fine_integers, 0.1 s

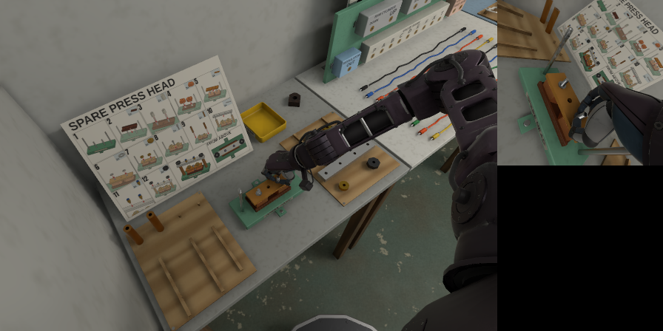R 385 -367 50, 1 0 -100, 100 -3 1, 5, tips 15 25 91, 16 48 92, 5 37 54, -8 36 48, -18 34 44. Base. Camera 248 50 741, 27 -51 -81, -92 -39 -6
38469,-36653,4984,22559,21802,125,492,1494,2525,9078,1584,4816,9159,542,3738,5382,-831,3559,4838,-1824,3418,4383,0,0,0

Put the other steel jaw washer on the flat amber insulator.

38467,-36631,4935,22564,21799,130,0,1494,2725,8978,1584,4616,9059,544,3746,5383,-837,3576,4832,-1799,3421,4383,7,7,0
